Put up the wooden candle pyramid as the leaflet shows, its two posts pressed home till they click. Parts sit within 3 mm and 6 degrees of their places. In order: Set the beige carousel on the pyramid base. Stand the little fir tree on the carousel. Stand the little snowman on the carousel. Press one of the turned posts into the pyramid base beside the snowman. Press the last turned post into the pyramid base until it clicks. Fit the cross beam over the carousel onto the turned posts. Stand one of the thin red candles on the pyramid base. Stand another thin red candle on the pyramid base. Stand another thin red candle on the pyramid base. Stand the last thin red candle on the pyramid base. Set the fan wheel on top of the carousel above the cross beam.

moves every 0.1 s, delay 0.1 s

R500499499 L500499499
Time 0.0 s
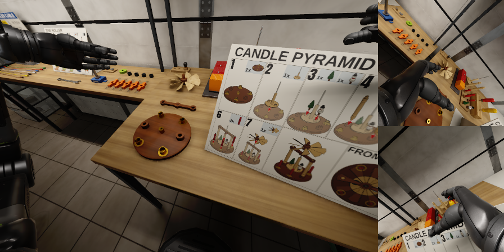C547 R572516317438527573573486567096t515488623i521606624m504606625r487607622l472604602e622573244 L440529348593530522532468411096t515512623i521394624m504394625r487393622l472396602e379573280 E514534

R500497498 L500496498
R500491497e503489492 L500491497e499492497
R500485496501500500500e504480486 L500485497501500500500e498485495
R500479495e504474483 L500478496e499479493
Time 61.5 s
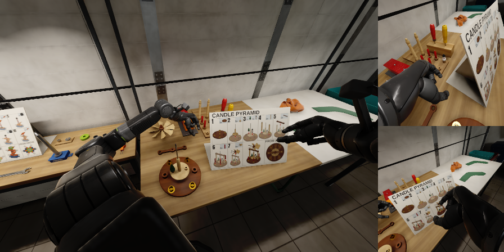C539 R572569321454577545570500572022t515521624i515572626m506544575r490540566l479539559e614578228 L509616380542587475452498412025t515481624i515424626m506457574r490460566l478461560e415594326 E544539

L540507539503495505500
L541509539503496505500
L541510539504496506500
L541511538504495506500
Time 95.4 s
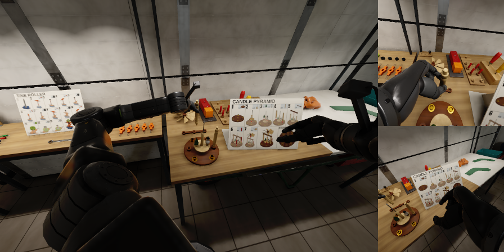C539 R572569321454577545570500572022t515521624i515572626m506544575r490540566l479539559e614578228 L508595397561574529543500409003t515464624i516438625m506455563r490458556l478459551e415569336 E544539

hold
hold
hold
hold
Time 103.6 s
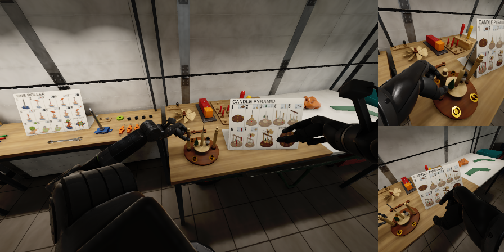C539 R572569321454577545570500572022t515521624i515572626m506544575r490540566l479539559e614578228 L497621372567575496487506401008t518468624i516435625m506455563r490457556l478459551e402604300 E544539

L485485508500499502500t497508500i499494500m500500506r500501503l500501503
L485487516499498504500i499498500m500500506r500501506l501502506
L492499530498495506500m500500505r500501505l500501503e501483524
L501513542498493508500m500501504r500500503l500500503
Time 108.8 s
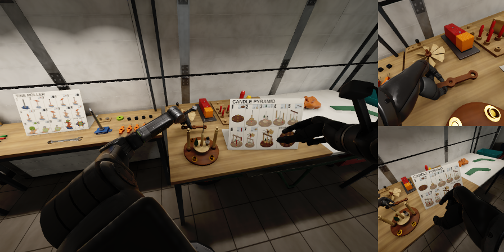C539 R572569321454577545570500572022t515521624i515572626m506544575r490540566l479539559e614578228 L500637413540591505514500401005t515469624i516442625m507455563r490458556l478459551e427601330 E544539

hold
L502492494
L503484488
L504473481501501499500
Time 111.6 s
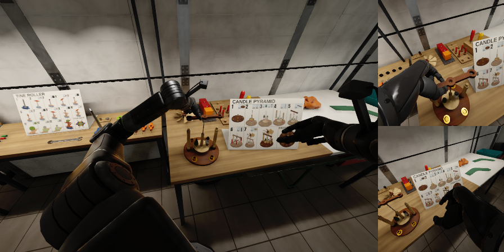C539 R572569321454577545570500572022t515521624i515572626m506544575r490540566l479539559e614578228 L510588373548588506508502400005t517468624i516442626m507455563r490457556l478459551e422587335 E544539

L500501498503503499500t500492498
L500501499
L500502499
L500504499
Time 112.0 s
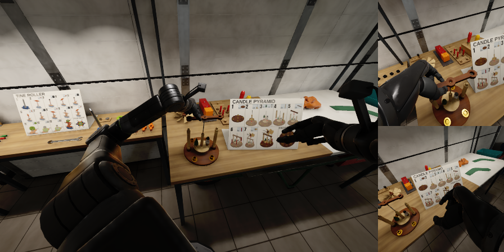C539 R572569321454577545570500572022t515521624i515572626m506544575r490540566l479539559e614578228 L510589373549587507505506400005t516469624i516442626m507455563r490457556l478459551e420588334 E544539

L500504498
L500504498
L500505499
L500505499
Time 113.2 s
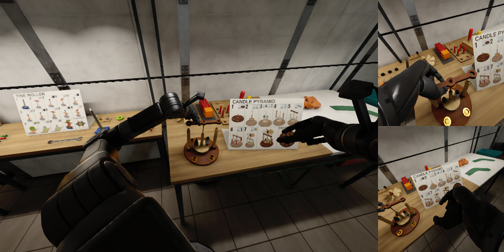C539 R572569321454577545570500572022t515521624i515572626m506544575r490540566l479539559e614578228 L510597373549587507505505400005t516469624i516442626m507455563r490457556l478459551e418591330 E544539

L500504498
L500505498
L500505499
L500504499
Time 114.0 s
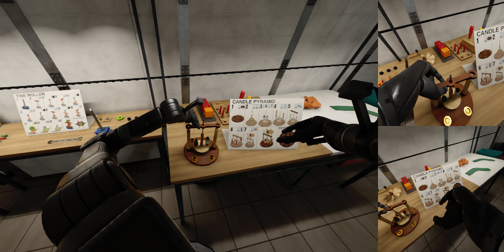C539 R572569321454577545570500572022t515521624i515572626m506544575r490540566l479539559e614578228 L509602373549587507505506400005t515469624i516442626m507455563r490457556l478459551e416593328 E544539

L500504499
L501504498
L501504498
L500504499
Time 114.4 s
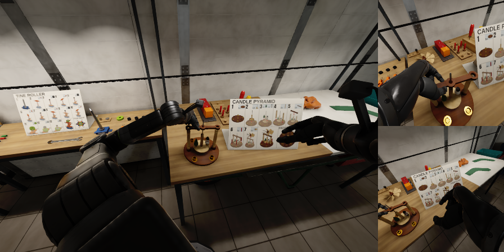C539 R572569321454577545570500572022t515521624i515572626m506544575r490540566l479539559e614578228 L509604373549587507505505400005t515469624i516442626m507455563r490457556l478459551e416594327 E544539

L500505499
L500505499t501491497
L500504499
L500504499t501490497i502509497
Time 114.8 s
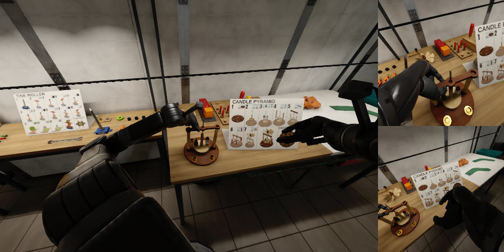C539 R572569321454577545570500572022t515521624i515572626m506544575r490540566l479539559e614578228 L509606373549587507505506400005t515469624i516442625m507455563r490457556l478459551e415595326 E544539

L501506499t501488497i502511496
L501499499500500500500t500487496i502513495
Lt500486496i502514495
hold
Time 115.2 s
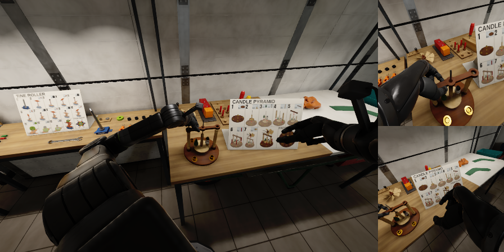C539 R572569321454577545570500572022t515521624i515572626m506544575r490540566l479539559e614578229 L509606373549587507505506400004t516468624i516443625m507455563r490457556l478459551e415595326 E544539

hold
hold
L500498499
L500498499t501489497i501510496l500499499
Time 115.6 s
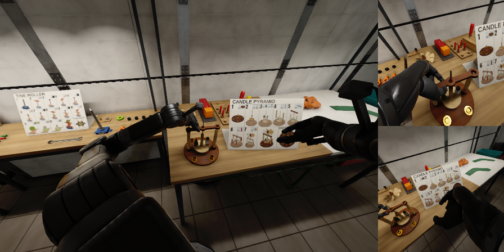C539 R572569321454577545570500572022t515521624i515572626m506544575r490540566l479539559e614578228 L509606373549587507505506400004t516469624i516443625m507455563r490457556l478459551e415595326 E544539

L500495499t501492498i501508497
L500491499
L500491499
hold
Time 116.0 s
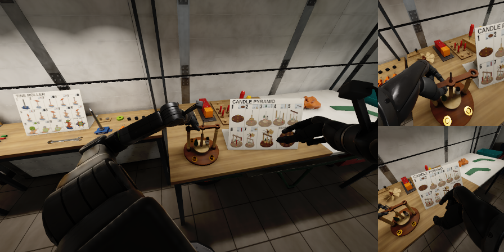C539 R572569321454577545570500572022t515521624i515572626m506544575r490540566l479539559e614578228 L509604373549587507505506400005t516469624i516443625m507455563r490457556l478458550e415595326 E544539

hold
hold
L501499499499499501500
L502499500496497502500
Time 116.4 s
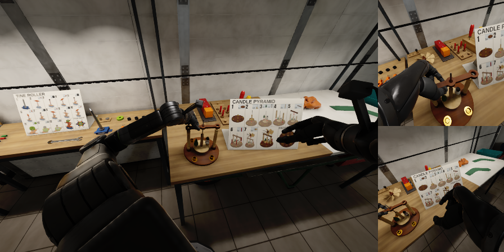C539 R572569321454577545570500572022t515521624i515572626m506544575r490540566l479539559e614578228 L509604373549587507505506400005t516469624i516443625m507455563r490457556l478458550e416594327 E544539

L502499501495496502500
L501500500497497501500
L500502499
L500503498
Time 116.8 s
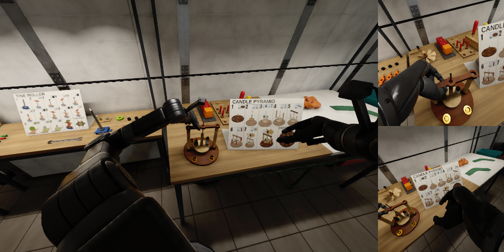C539 R572569321454577545570500572022t515521624i515572626m506544575r490540566l479539559e614578228 L509604374547588505509501400005t516469624i516443625m507455563r490457556l478458550e418594329 E544539

L500502499
L500502499
L501502499
L501502498
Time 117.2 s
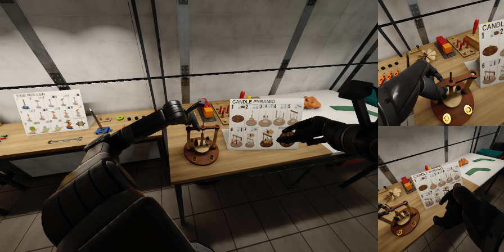C539 R572569321454577545570500572022t515521624i515572626m506544575r490540566l479539559e614578228 L509606374547588505509501400005t516469624i516443625m507455563r490457556l478458550e418594329 E544539

L500502498
L500502499
L500502499
L500502499
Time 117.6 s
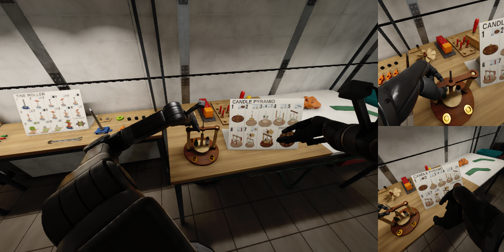C539 R572569321454577545570500572022t515521624i515572626m506544575r490540566l479539559e614578228 L509607374547588505509501400005t516469624i516443625m507455563r490457556l478458550e418595328 E544539

L501501499
L501500499
hold
hold
Lt500495499i500504499
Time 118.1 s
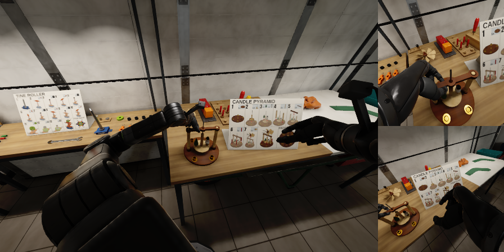C539 R572569321454577545570500572022t515521624i515572626m506544575r490540566l479539559e614578228 L509608374547588505509501400005t516469624i516442625m507455563r490457556l478458550e418595328 E544539

L500499498t500499500i500501500
L500498498t500501500i500499500
Lt500502500i500499500
L500498499t500502500i500498500
L499496499t500503500i500497500
L496491499t500506500i499491500m500500502r500501502l501502502
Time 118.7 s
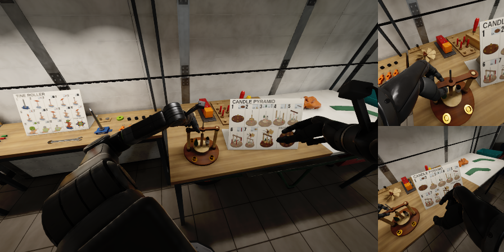C539 R572569321454577545570500572022t515521624i515572626m506544575r490540566l479539559e614578228 L509607373547588505509501400009t515471624i516440626m507455563r490457556l478458550e418595328 E544539

L493485499t500504500m500501507r500502506l500501502
L488478502m500500506r500501505l500501504
L483475508m500500503r500501503l500501503
L479482522i500499500m500502504r500500502l501502506
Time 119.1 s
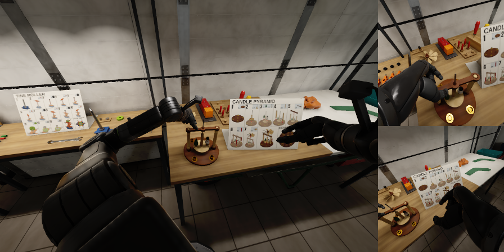C539 R572569321454577545570500572022t515521624i515572626m506544575r490540566l479539559e614578228 L505601374547588505509501400017t515476624i515431626m507456569r490459561l478459554e416592328 E544539

L477491536m499501505r500500502
L476497544r500500502l501501504
L475498547r500500502l500500502
L475498548m500499501r500500502e498490503
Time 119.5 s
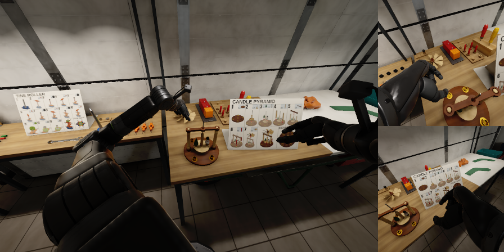C539 R572569321454577545570500572022t515521624i515572626m506544575r490540566l479539559e614578228 L496598390547588505509500400017t515476624i515430626m506457573r490459563l479461559e413589327 E544539

L476498546r500500502
L479498541
L482499534m500500501r500501501
L487499525
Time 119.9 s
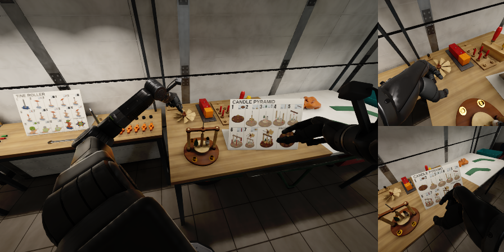C539 R572569321454577545570500572022t515521624i515572626m506544575r490540566l479539559e614578228 L486598408547588504509500400017t515476624i515430626m506457574r490459565l478461560e413585329 E544539

L491499516
L496499507
L499498502
hold
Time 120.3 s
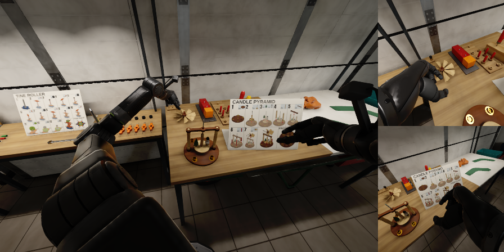C539 R572569321454577545570500572022t515521624i515572626m506544575r490540566l479539559e614578228 L483598414547588505509501400017t515476624i515430626m506457574r490460566l478461560e414584331 E544539

hold
hold
B503502496
B513507484
B526513467
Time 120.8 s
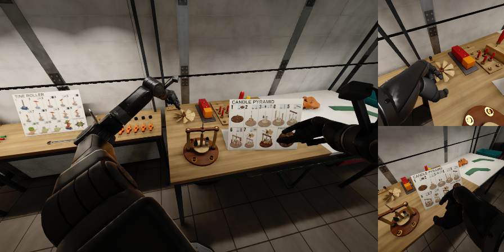C539 R572569321454577545570500572022t515521624i515572626m506544575r490540566l479539559e615579229 L483597415547588505509501400017t515476624i515430626m506457574r490460566l478461560e414584331 E544539

B538519452
L504504506499500501500 B546523441
B551525436
B552525435
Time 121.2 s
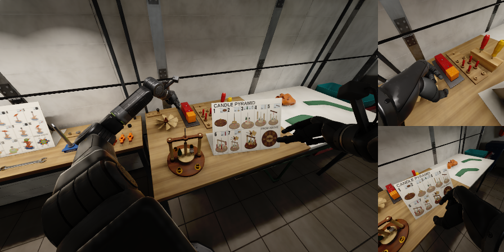C539 R572570322454577545570500572022t515521624i515572626m506544575r490540566l479539559e614578228 L483598415547588505509501400017t515476624i515430626m506457574r490460566l478461560e412584326 E544539

B547523441
L502496495 B538518452
B526513466
B512507483
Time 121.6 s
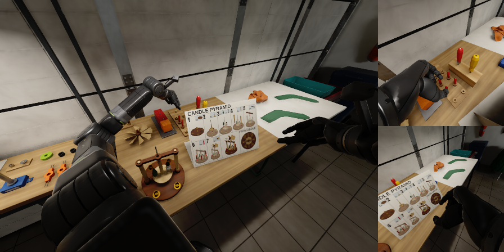C540 R572570320454577544570500572022t515521624i515572626m506544575r490540566l479539559e614578225 L483598413547588505509500400017t515476624i515430626m506457574r490460566l479461560e412583326 E544539

hold
hold
hold
hold
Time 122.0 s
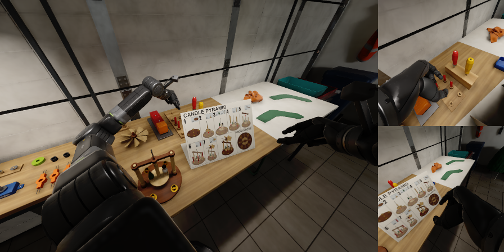C539 R572569320454577545570499572022t515521624i515572626m506544575r490540566l479539559e615578228 L483597414547588505509501400017t515476624i515430626m506457574r490460566l479461560e414583331 E544539

hold
hold
hold
hold
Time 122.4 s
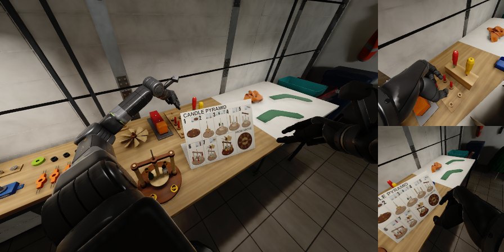C539 R572570321454577545570500572022t515521624i515572626m506544575r490540566l479539559e614578228 L483598414547588505509501400017t515476624i515430626m506457574r490460566l479461560e414584330 E544539

hold
hold
L495497505500501499500t500501500i500499500
L488495511500503499500
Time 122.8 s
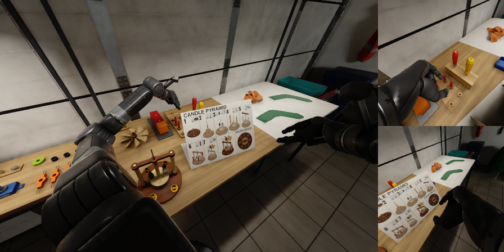C539 R572569321454577545570500572022t515521624i515572626m506544575r490540566l479539559e614578228 L483598415547588505509501400017t515476624i515430626m506457574r490460566l479461560e414584331 E544539

L479495519500505498500
L473500526500507497500
L470514529500509496500
L471529528500510496500
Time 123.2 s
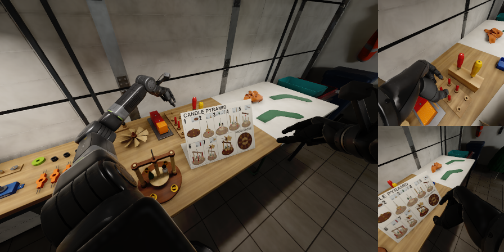C539 R572569321454577545570500572022t515521624i515572626m506544575r490540566l479539559e614578228 L474598424550586500501500400019t515477624i515429626m506457574r490460566l479461560e415582332 E544539

L475540525500509496500
L481544520500508497500
L492544513500508497500
L502538506500507498500
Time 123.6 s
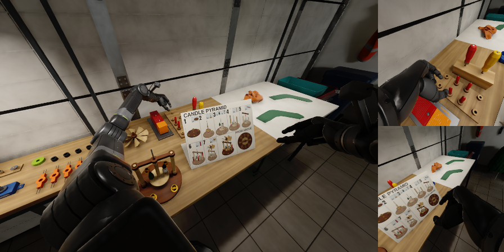C539 R572569321454577545570500572022t515521624i515572626m506544575r490540566l479539559e615578228 L464615433555583492487499401019t515477624i515429626m506457574r490460566l479461560e423587336 E544539

L507528501501505498500
L508517498501503499500
L505507497
hold
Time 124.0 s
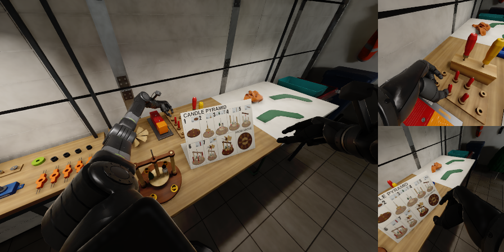C539 R572569321454577545570500572022t515521624i515572626m506544575r490540566l479539559e614578228 L467626434557582489480500402019t515477624i515429626m506457574r490460566l479461560e431590338 E544539

hold
hold
hold
L503504498
L507509497
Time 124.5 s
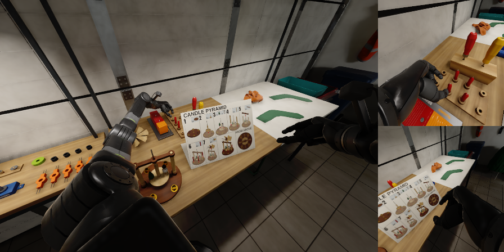C539 R572569321454577545570500572022t515521624i515572626m506544575r490540566l479539559e614578228 L467626434556582489481500402019t515477624i515429626m506457574r490460566l479461560e431590338 E544539

L510514496
L511514495t500497500i500504500
L510512496t500495500i500506500
L508509497t500495500i500506500
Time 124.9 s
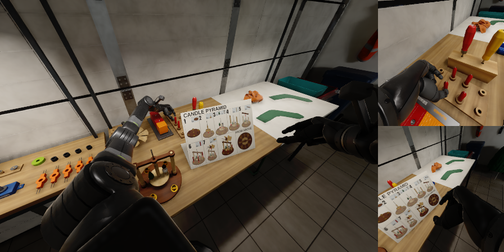C539 R572569321454577545570500572022t515521624i515572626m506544575r490540566l479539559e614578228 L471632433556582489481500402016t515475624i515431626m506457574r490460566l479461560e432593337 E544539

L504505497t500495500i500507500
L501501498t499496500i500507500
Lt500496500i501507500
Lt500496500i501507500
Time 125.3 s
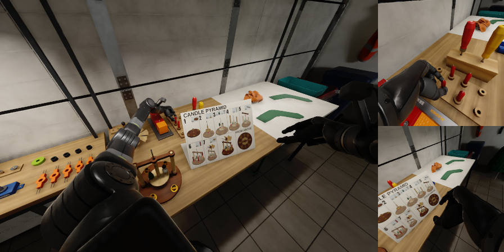C539 R572569321454577545570500572022t515521624i515572626m506544575r490540566l479539559e614578228 L472634433556582489481500402006t515469624i516439626m506457574r490460566l479461560e433595337 E544539

Lt500495500i501507500
Lt500497499i500505498
Lt501491497i502511496m500500498r500500498l500500498
L500498498t502484494i503516493m500500497r500500497l501500497
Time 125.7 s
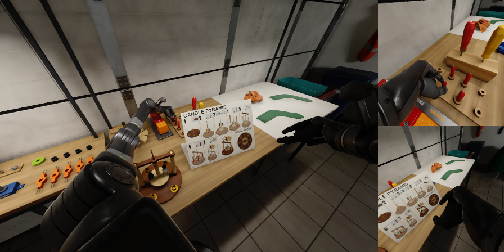C539 R572569321454577545570500572022t515521624i515572626m506544575r490540566l479539559e614578228 L472634433556582489481500402003t515469625i516443626m506457574r490460566l478461560e433595337 E544539

L500491498t502482494i503517493m500500497r500500497
L500483498t502481494i503518493m500500497r500500497l501499497
L500477498i502518493m500500497r500500497
L500474498m500500497r500500497l500500498
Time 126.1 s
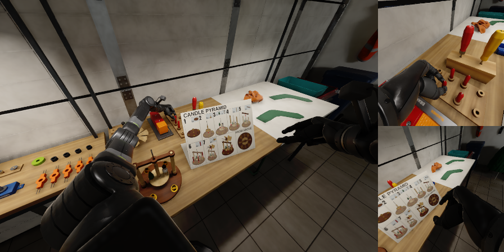C539 R572569321454577545570500572022t515521624i515572626m506544575r490540566l479539559e614578228 L472630433556582489481500402001t515467624i519444626m506457570r490460562l479460556e432594337 E544539

L500476499t503483494m500500497r500500497l500500498
L500480499
L501489498m500500497r500499497l500499498
hold
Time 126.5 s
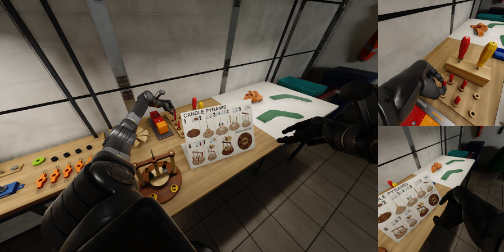C539 R572569321454577545570500572022t515521624i515572626m506544575r490540566l479539559e614578228 L472622433556582489481500402001t515467624i516444626m506456567r490460559l479460553e430592337 E544539

Lm500500497l500499498
Lr499499499
hold
Lm500499498r499498499l500499499
hold
L500497494500501500500
L500496487500502500500
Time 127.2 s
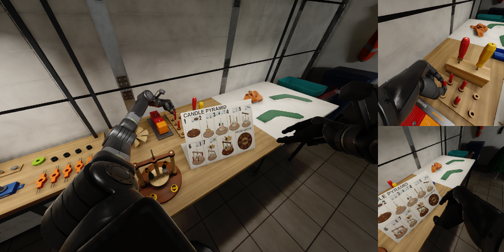C539 R572569321454577545570500572022t515521624i515572626m506544575r490540566l479539559e614578228 L473622433556582489481500402002t515467624i516444626m506455563r490457556l478458551e430591337 E544539

L499493476500503500500
L499490463500504500500
L500488453500506500500
L500487447500507500500
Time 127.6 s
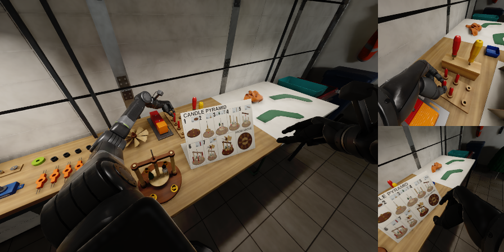C539 R572569321454577545570500572022t515521624i515572626m506544575r490540566l479539559e614578228 L472619421555582487476500403002t515467624i516444626m506455563r490457556l478458551e422593331 E544539

L500487444499507499500
L499487442499507499500
L495489442499508500500
L491492443500508500500
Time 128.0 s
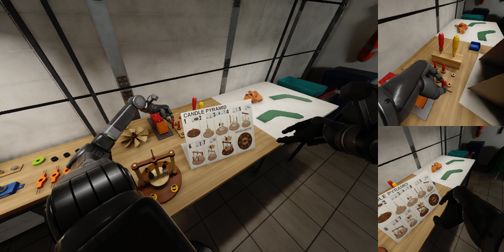C539 R572569321454577545570500572022t515521624i515572626m506544575r490540566l479539559e615579228 L472614399554582482467501406002t515467624i516444626m506455563r490457556l478458551e409597318 E544539

L488495444499508500500
L484498444499508500500
L480501446499508500500
L476504448499508499500
